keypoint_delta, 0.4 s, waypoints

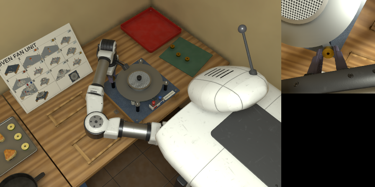R -139 1168 891, 0 100 0, -25 0 -97, 26. Base. Camera 1311, 0 83 56, 100 0 0

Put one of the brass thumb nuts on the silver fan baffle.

R500500499550499494450499506 B500500500
